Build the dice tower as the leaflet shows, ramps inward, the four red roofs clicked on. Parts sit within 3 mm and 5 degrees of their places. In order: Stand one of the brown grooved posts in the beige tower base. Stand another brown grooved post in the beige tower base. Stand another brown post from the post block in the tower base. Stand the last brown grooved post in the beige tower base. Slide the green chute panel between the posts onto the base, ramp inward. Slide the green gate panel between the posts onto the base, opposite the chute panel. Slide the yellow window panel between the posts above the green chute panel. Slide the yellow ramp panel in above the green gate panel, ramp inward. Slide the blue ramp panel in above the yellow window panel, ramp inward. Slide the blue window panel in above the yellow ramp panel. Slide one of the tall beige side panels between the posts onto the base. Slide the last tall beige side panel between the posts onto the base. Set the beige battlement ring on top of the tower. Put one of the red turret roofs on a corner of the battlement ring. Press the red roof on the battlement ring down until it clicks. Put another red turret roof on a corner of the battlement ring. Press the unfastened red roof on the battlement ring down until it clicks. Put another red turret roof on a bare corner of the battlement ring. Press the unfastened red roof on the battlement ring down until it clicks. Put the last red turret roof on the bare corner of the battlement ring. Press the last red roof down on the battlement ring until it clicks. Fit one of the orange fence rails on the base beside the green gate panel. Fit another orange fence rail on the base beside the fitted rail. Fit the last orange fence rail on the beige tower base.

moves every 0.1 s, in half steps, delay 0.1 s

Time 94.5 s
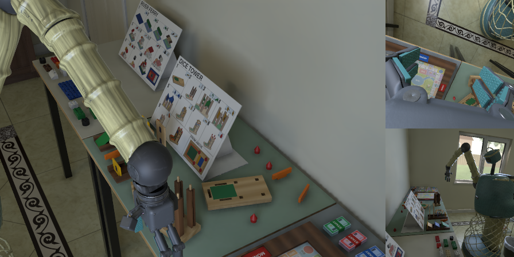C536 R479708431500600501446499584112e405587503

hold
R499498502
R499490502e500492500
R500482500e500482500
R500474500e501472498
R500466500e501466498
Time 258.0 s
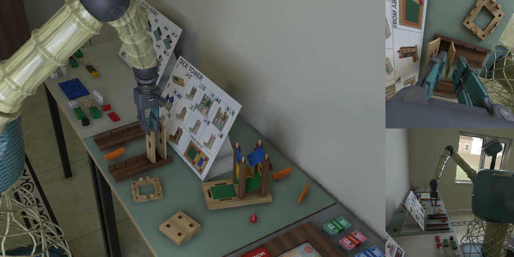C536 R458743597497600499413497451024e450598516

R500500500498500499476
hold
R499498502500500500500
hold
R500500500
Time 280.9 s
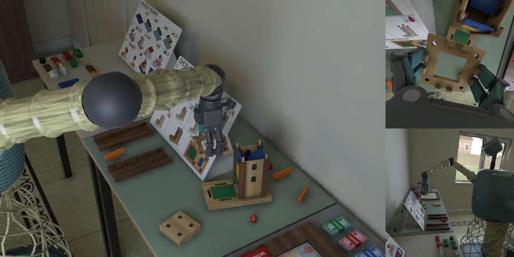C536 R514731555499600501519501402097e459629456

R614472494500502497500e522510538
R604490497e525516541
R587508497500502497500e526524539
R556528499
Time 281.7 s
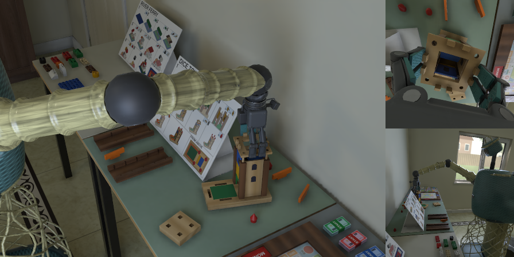C536 R543732554500600501517501402097e467636468

hold
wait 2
R499500502
R499502502
R499504502
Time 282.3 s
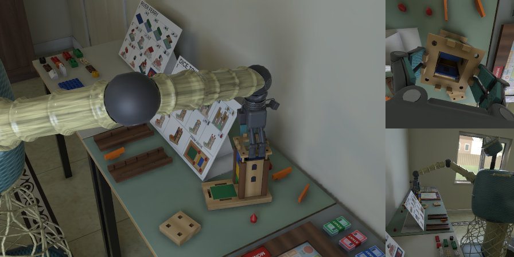C536 R543732554500600501517501402097e467636468

R498506499
R498506499
R499506502
R499508502
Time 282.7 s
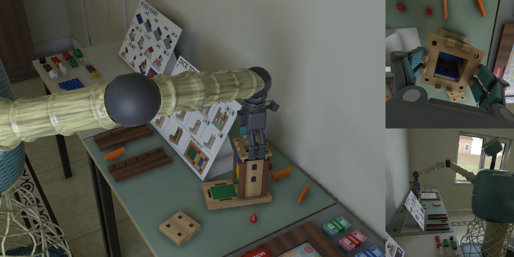C536 R543733553500600502517501402097e468637468

R499510502
R499510502
R500508500
R500508500
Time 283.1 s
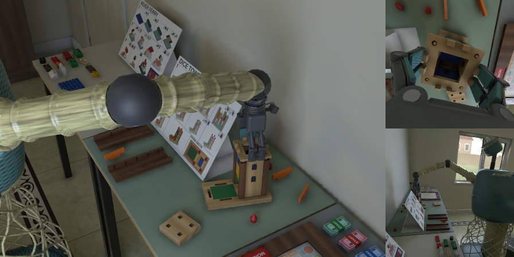C536 R543736554500600501517501402097e468637468

R497508500
R499508502498500499500
R499506502
R499504502
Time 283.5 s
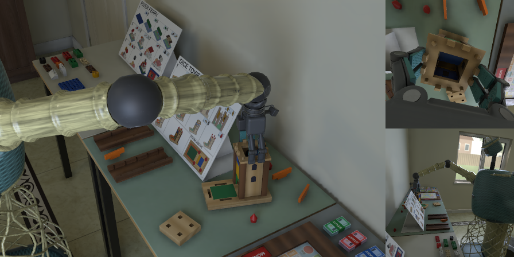C536 R543738554500600501517501402097e468638469

R500502500
hold
hold
hold
R499500502
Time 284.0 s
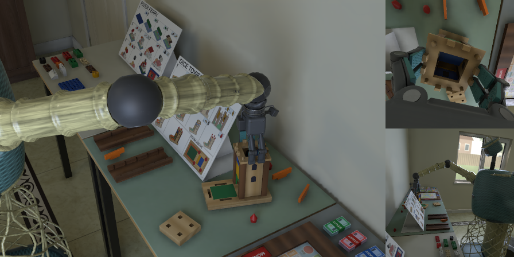C536 R543738554500600501517501402098e469638469

hold
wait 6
R499500502500500500514
hold
R500498500
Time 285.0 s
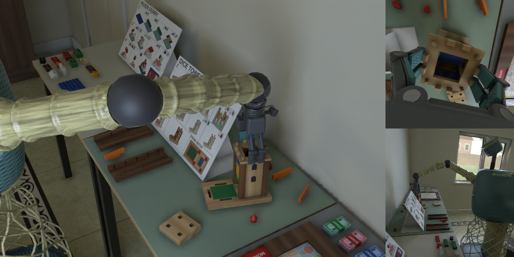C536 R543738554500600501517501402103e469638469

hold
R499492502
R499476502
R500462500
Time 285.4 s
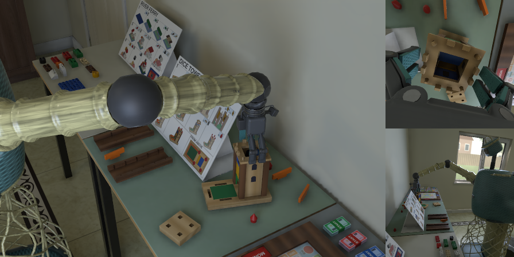C536 R543738554500600501517501402112e468638469

R498472499
hold
hold
hold
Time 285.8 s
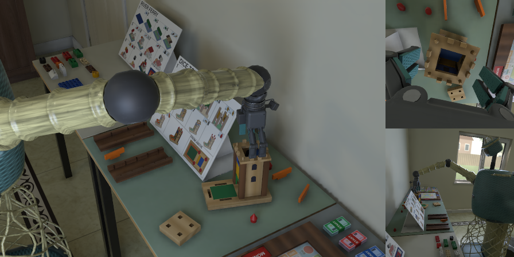C536 R543732553500600501517501402112e467635468

R499478502500500500460
R498460499500500500460
R495458479500504500460
R493468452500508500460e480492456
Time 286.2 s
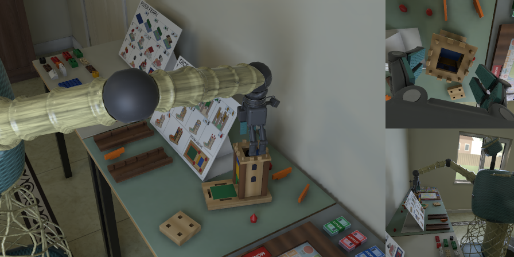C536 R543728553500600501517501402089e466634468

R491482421500512500466e473500433
R488498399500518500500e466506418
R486522395499524502500
R486546405499526502500
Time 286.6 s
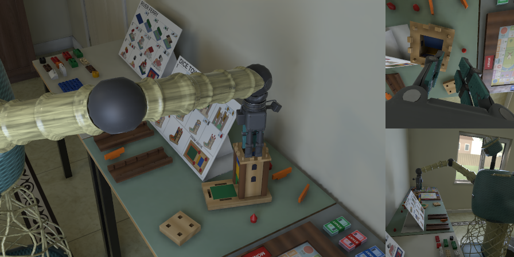C536 R541724537501600501508501400034e460633454

R489572430500524500500
R492592454500522500500e500536473
R494606481499518502500e516540499
R496612502498514499500e526538519
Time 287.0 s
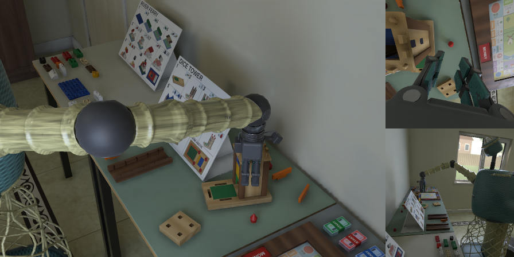C536 R539739521500600502489502401034e457639443

R498608513498508499500e530536530
R498598516e529534531
R499576512e524532525
R500552507
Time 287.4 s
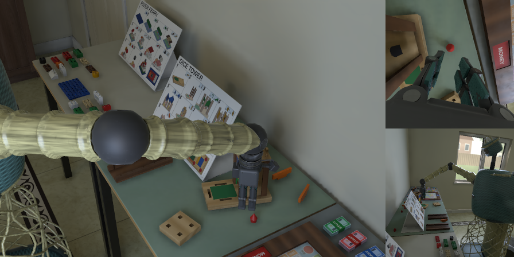C536 R538763522500600501482500402034e463647449

R499524504
hold
hold
hold
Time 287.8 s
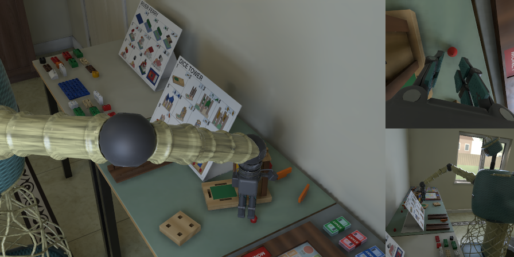C536 R538771523500600501482501402034e465650451

R499516502
R498534503
R499536502
R497528500
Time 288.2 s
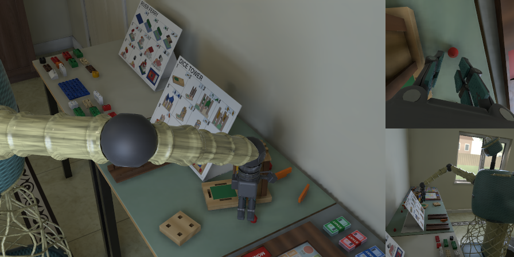C536 R538774524500600501482501402034e466652452

R497514500
R499502502501500498500
hold
hold
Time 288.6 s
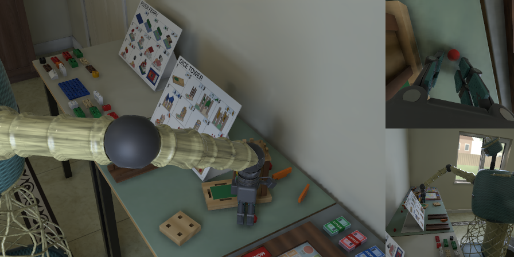C536 R538778524500600501482501402034e467653453

R500498500500500500466
hold
hold
hold
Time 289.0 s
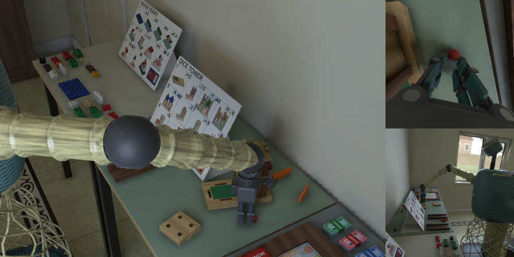C536 R538778523500600501482501402021e467653453

R497496500
R488482499
R472462497500502500500e482480474
R446442500500506500500e469468457
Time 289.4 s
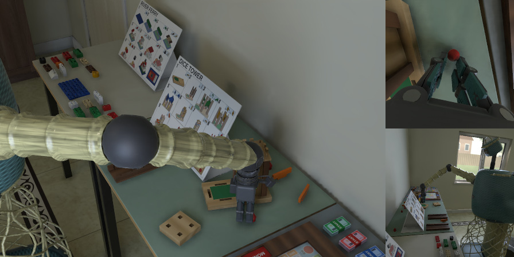C536 R536776523501600501482501402021e466652452

R424428506500512500500e462456454
R419418519499516502500e462448464
R424412536499518502500e469448482
R436408553499518502500e479446502
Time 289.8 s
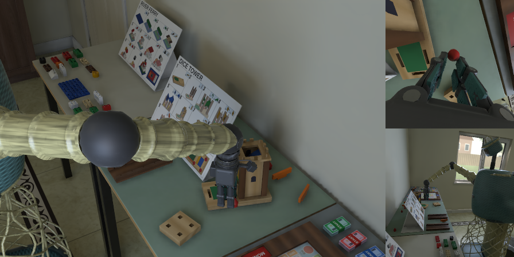C536 R523762525502600502474502403021e458643443

R449410566500520503500e487444521
R465412578500522503500e498444540
R482414589499522502500e506448556
R503422594499520502500
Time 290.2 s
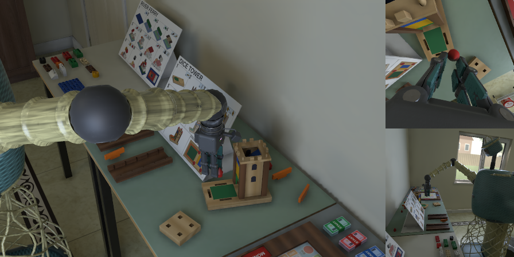C536 R511742538501600501460502408021e455631446

R526434596500518500500
R555454588502518501500
R574474572502516501500e532500581
R564498545500510500500e527514557
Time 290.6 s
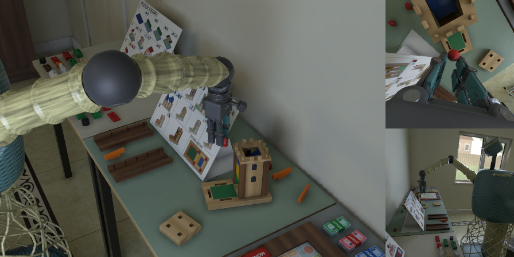C536 R517728558500600501447501415021e459622464

R543512519501506498500
R521508505
hold
R500500500
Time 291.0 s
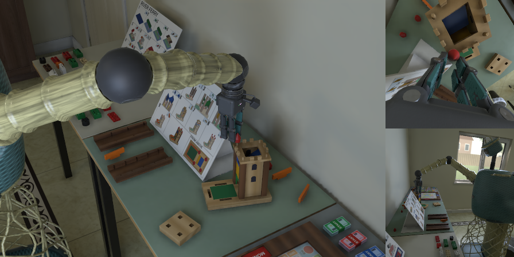C536 R527728564500600501442501418021e464625473

hold
hold
hold
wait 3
R498500499
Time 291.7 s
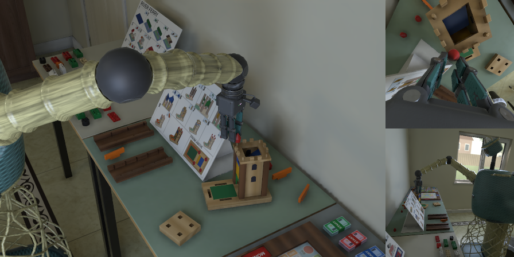C536 R527728564500600501442501418021e464625473

R498504499
R499504502
R499506502
R499506502
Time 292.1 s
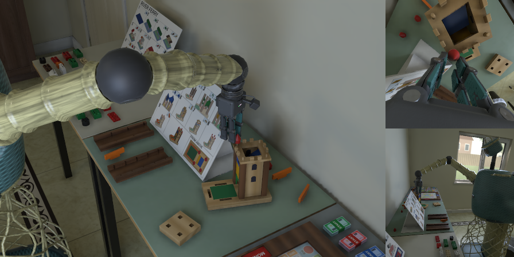C536 R527729564500600501442501418021e464625473

R500508500
R500508500
R499508502
R499508502
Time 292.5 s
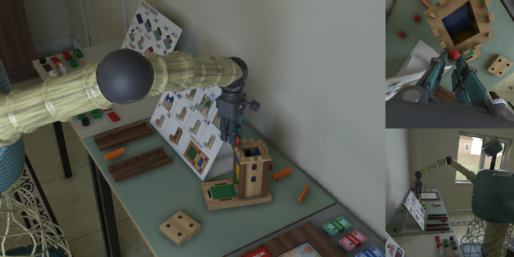C536 R527731564500600501442501418021e464626473

R500510500
R500508500
hold
hold
R497512500
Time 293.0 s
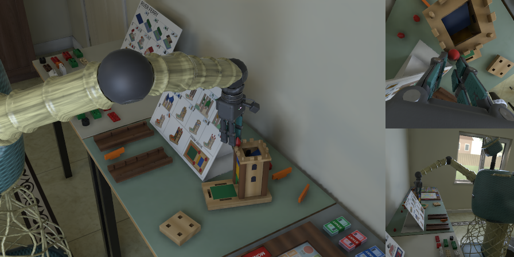C536 R527732564501600501442501418021e465626474

R497518500
hold
R500518500
hold
